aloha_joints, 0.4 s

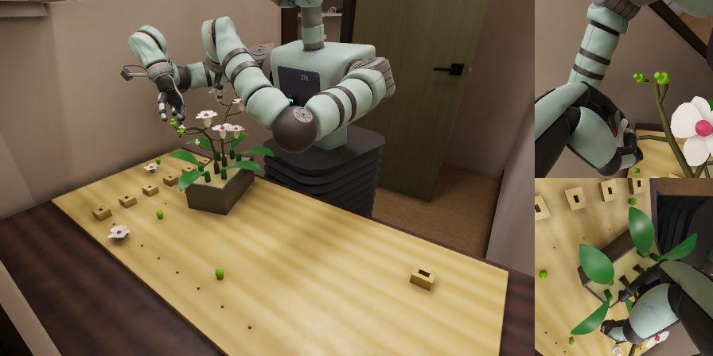R joints 81 43 -38 94 138 -113 -111, 520 -33 238, 42 72 -55, -72 -11 -69, 17, tips 13 19 105, 12 61 105, 6 36 62. L joints 85 29 -38 110 128 -95 2, 356 -74 265, 10 -20 -97, 49 86 -13, 4, tips 15 -25 91, 15 -47 92, 6 -37 56. Torso joints 208. Base. Camera 759 692 474, -52 -70 -49, -80 61 -3
[1.476, 0.507, -0.665, 1.920, 2.236, -1.649, 0.032, 0.04, 0.015, -0.025, 0.091, 0.015, -0.047, 0.092, 0.006, -0.037, 0.056, 1.415, 0.746, -0.669, 1.639, 2.401, -1.979, -1.932, 0.22, 0.013, 0.019, 0.105, 0.012, 0.061, 0.105, 0.006, 0.036, 0.062, 0.208, 0.000, 0.000, 0.000]

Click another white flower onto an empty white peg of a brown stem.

[1.469, 0.508, -0.667, 1.927, 2.231, -1.647, 0.032, 0.00, 0.015, -0.028, 0.089, 0.016, -0.043, 0.090, 0.006, -0.037, 0.056, 1.415, 0.746, -0.669, 1.639, 2.401, -1.979, -1.932, 0.22, 0.013, 0.018, 0.105, 0.012, 0.061, 0.105, 0.006, 0.036, 0.062, 0.208, 0.000, 0.000, 0.000]
